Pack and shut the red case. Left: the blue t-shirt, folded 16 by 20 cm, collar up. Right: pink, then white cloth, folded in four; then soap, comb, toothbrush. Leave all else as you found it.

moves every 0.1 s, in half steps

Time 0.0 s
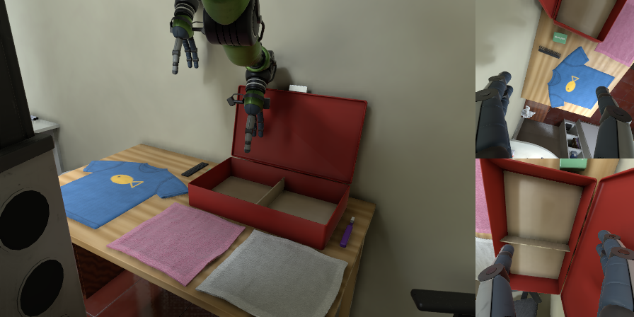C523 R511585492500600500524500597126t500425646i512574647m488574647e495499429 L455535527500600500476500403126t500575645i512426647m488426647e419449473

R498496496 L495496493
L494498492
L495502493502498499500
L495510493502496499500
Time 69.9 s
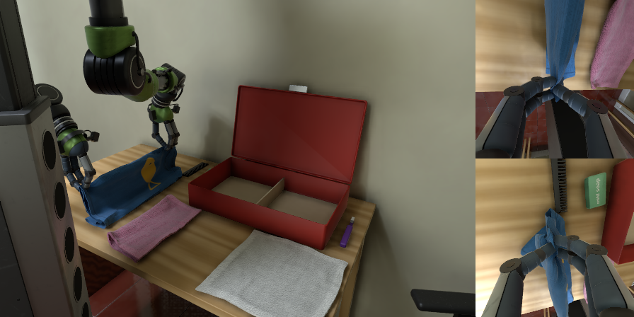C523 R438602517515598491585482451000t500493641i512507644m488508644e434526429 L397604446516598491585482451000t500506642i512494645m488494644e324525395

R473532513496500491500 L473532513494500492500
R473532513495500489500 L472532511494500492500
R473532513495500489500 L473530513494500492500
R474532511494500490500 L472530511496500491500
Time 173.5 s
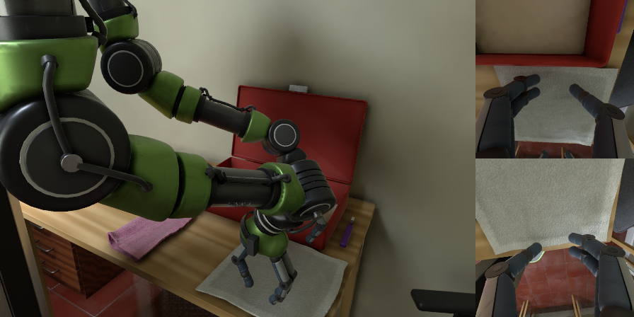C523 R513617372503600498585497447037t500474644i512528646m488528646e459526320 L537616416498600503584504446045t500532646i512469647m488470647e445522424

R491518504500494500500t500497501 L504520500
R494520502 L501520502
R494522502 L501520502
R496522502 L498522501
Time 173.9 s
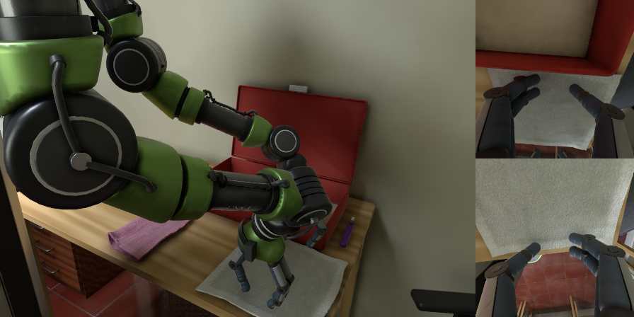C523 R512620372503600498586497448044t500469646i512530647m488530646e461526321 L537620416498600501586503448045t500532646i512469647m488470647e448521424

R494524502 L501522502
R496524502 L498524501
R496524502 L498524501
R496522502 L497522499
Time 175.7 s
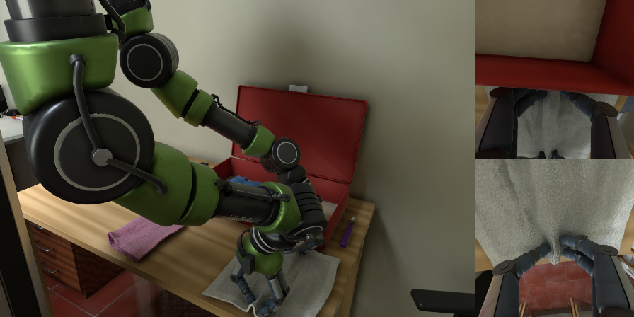C523 R511627373503600498586497448016t500485642i512518644m488518644e464526323 L538627416498600501586503448019t500516642i512480644m488481644e454519424

Rt500497502i500500501m500500502 Lt500503502m500500501
Rt500495502i500502501m500502501 Lt500504502i500498501m500498501
Rt500492502i500506501m500505501 L498500501t500508502i500495502m500495501
Rt500489503i500508502m500508502 Lt500510502i500493502m500493501
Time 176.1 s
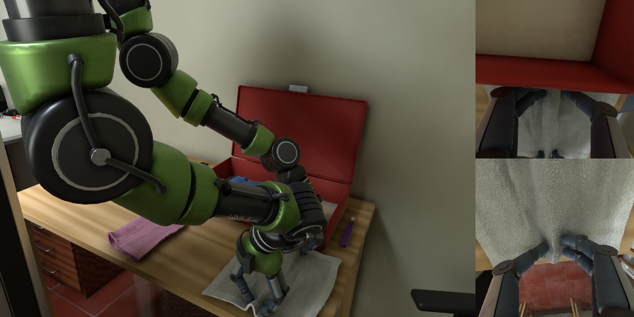C523 R511627373503600498586497448022t500481643i512520645m488520645e464526323 L538627416498600501586503448024t500520644i512479645m488480645e454519424

R497502499t500490503i500508502m500508502 Lt500510502m500493502
Rt500490502i500507501m500507501 Lt500508502i500494502m500493502
Rt500491502i500505501m500506501 Lt500507501i500495501
Rt500491502i500504501 Lt500506501i500495501
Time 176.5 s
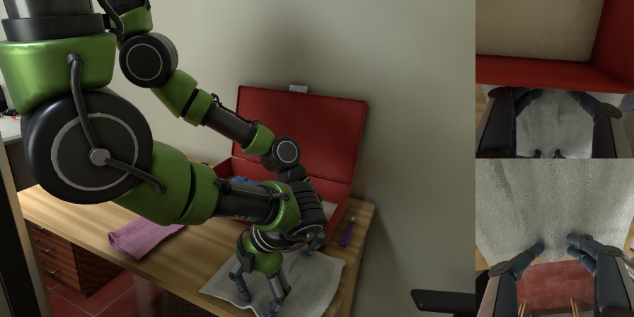C523 R511626373502600499586497448035t500475645i512527646m488527646e464526323 L538626416498600501586502448036t500527645i512474646m488474647e454519424

R497504499500500500500t500496501i500502501m500502501 L496504500t500502501i500499500m500499500
Rt500504499i500496499m500496499 Lt500494499i500505499m500505499
Rt500511497i500491498m500491498 Lt500487497i500511498m500511497
Rt500516495i500487497m500487497 Lt500480493i500516495m500516495
Ri500489497 Lt500484495i500513497
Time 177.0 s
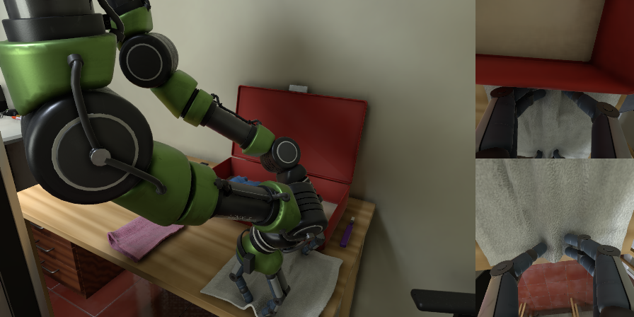C523 R511627373502600499586497448022t500482643i512521645m488521645e464526323 L538627416498600501586502448019t500518643i512482645m488482645e454519424

Rt500506499i500494499 Lt500493499i500506499m500506499
Rt500500502m500498501 Lt500502503i500500502m500500502
Rt500497502i500501501m500500501
Rt500496502i500502501m500502501 Lt500505503i500497502m500497502
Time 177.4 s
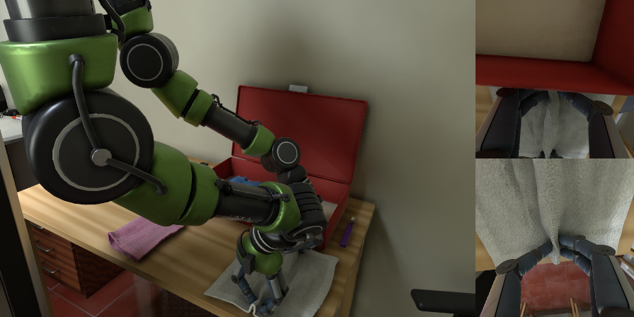C523 R511627373503600499586497448011t500488642i512515644m488515645e464526323 L538627416498600501586503448008t500512642i512487644m488487644e454519424

Rt500492503i500505502m500505502 Lt500508503i500493502m500494502
Rt500490503i500506502m500507502 Lt500510503i500491502m500491502
Rt500490503i500506502 Lt500510502i500491502
Rt500491502i500506502m500506502 Lt500509502i500492502m500493502
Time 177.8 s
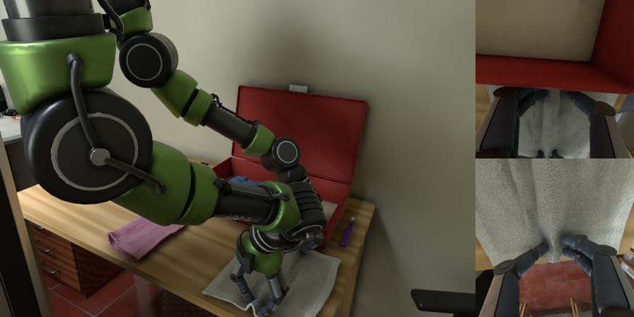C523 R511626373503600499586497449021t500481644i512520646m488519646e464526323 L538626416498600501586502448021t500519645i512481646m488481646e454519424

Rt500492502m500505502 Lt500508501i500494501m500494501
Rt500493502i500504501m500505501 Lt500507501i500495501
Rt500497501i500501500m500501500 Lt500503501i500498501m500499500
Rt500504499i500496499m500496499 Lt500494499i500505499m500506499
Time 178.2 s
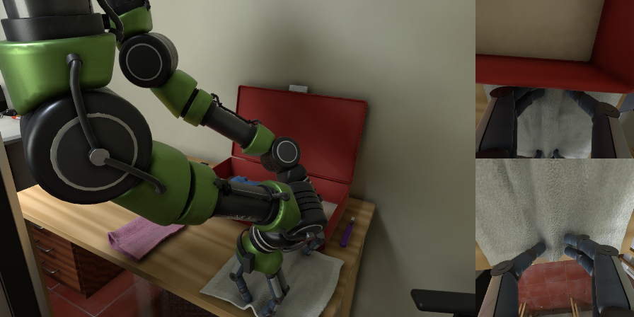C523 R511626373502600499586497448028t500477645i512523647m488522647e464526323 L538626416498600501586502448030t500524645i512477646m488477647e454519424

Rt500509497i500492498m500492498 Lt500485496i500511497m500512497
Rt500514495i500488497m500488497 Lt500477491i500518494m500518494
Ri500490497 Lm500515495
Rt500506499i500495499m500494499 Lt500493498i500507499m500508498
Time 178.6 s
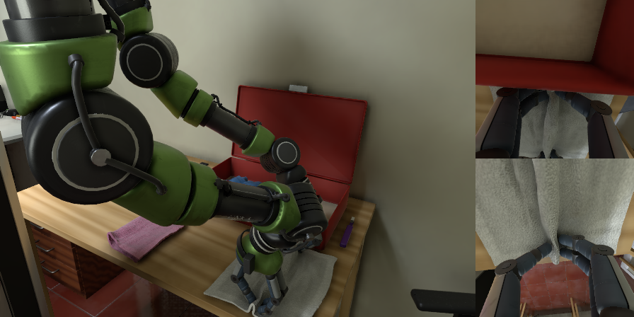C523 R511627373502600498586497448007t500489641i512513644m488513644e464526323 L538627416498600501586503448001t500508640i512489643m488489643e454519424

Rt500500502m500499501 Lt500501502i500502501m500502501
Rt500498502i500501501 Li500501501m500501501
Rt500495502i500503501m500503501 Lt500505502i500498501m500497501
Rt500494503i500503502m500504502 Lt500507503i500496502m500495502
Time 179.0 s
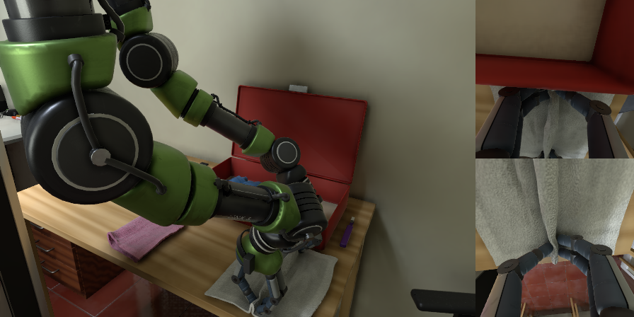C523 R511627373503600499586497448007t500488643i512513644m488512645e464526323 L538627416498600501586503448004t500510642i512489644m488489644e454519424

Rt500494503i500504502m500504502 Lt500508503i500495502m500495502
Rt500498502i500501502m500502502 Lt500506503m500496502
Rt500504499i500497499m500497499 Lt500498500i500501500m500502500
Rt500511495i500491497m500491497 Lt500490496i500507497m500508497
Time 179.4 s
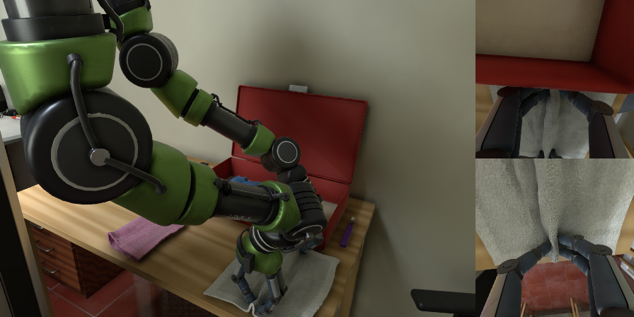C523 R511626373503600499586497448011t500486644i512514646m488514646e464526323 L538626416498600501586502448011t500515644i512486645m488486646e454519424

Rt500515494i500488496m500488496 Lt500485493i500512496m500512495
Rt500509496i500492497m500492497 Lt500488495i500510497m500510496
Rt500506498i500495498m500494498 Lt500493497i500506498m500506498
Rt500509496i500493497m500492497 Lt500487494i500511496m500511496
Ri500492497
Rt500516492i500487495m500486494 Lt500484492i500513495m500513495
Rt500517491i500486494m500485494 Li500513495
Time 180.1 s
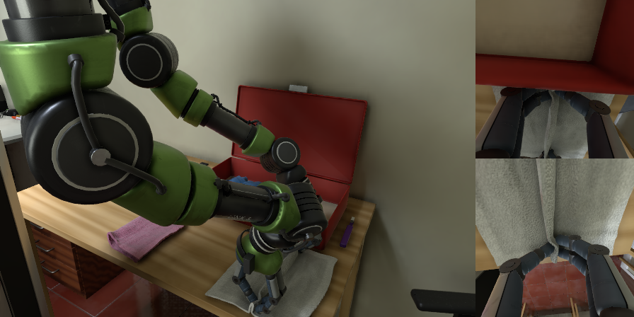C523 R511627373503600498586497448000t500492642i512509644m488509645e464526323 L538627416498600501586503448000t500508642i512491644m488492644e454519424

Rt500517491i500486494 Li500514494m500513494
Rt500517491i500486494 Lt500483491
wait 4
R497498499 L498496501
R497492499 L498490501
R497482499 L497482499499500498500
R497472499499500498500m500485494 L497472499
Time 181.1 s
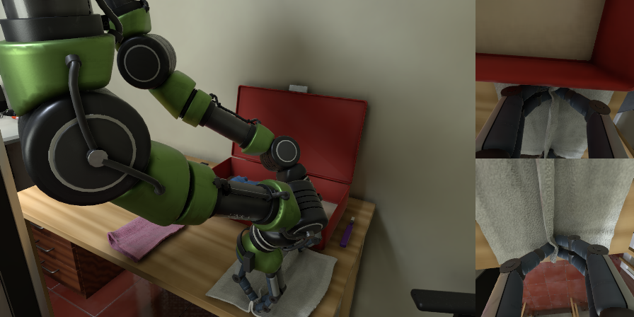C523 R511625373503600498586497448000t500492642i512509644m488509645e463526323 L537625416498600501586502448000t500508642i512491644m488492644e453520424

R496464500t500518491 L497462499498500496500
R496458500498500496500i500486494m500485493 L496456500
R496454500 L496452502498500496500
R496454500498500496500 L496452502
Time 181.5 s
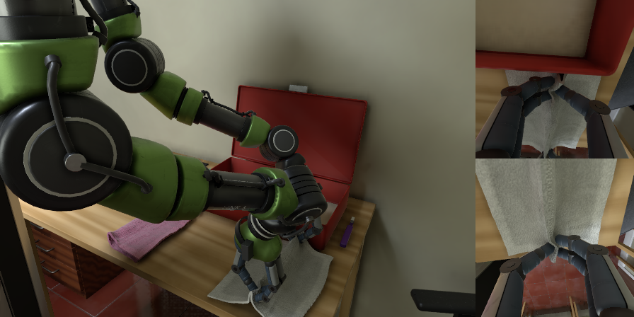C523 R511620373504600498586496449000t500492643i512509645m488509645e460526320 L537619416499600501586501448000t500508642i512491644m488492644e447522424

R496454502498500496500t500518490 L496454502498500496500
R494456502497500497500 L496454502
R494456500496500495500 L494456502498500494500
R494454500495500493500 L493454503495500493500
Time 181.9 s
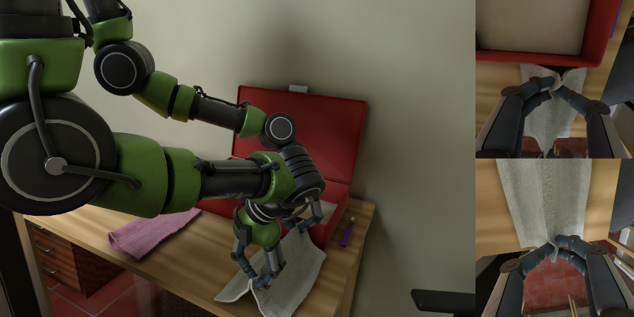C523 R511611373506600496585492449000t500492643i512509645m488509645e457526318 L537611416502600500586498448000t500508642i512492644m488492644e441523424

R492454501497500493500 L493454503494498492500
R493454503497500493500 L491454504494498492500
R491456504495500493500m500484493 L491456504497498493500
R491458504494498492500 L489458505497500493500
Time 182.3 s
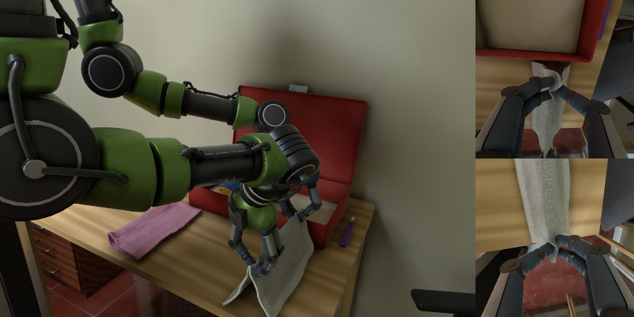C523 R510604373511599494585488449000t500492642i512509645m488509645e454525316 L536604417506600497586493449000t500508642i512492644m488492644e435524424

R489462505494498492500 L487462505495500493500
R488466507496498491500 L486466508494500492500
R482470510494500492500i500485493 L480470510494500490500
R477474512494500490500 L476472514494498490500
